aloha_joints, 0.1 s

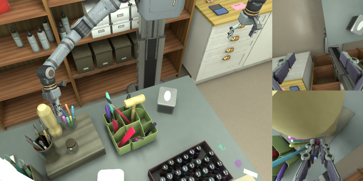R joints 19 57 53 69 -65 3, 516 -647 218, 44 2 -90, -54 -79 -29, 11. L joints -2 134 119 129 -69 22, 402 337 481, 0 0 -100, 0 -100 0, 106. Torso joints 862. Camera 1224 -353 1240, -60 11 -79, 18 98 0
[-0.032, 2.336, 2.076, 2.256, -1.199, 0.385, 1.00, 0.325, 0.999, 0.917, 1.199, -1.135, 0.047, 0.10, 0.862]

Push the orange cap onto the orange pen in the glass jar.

[-0.030, 2.335, 2.077, 2.255, -1.200, 0.386, 1.00, 0.219, 1.044, 0.996, 1.281, -1.046, 0.064, 0.08, 0.862]
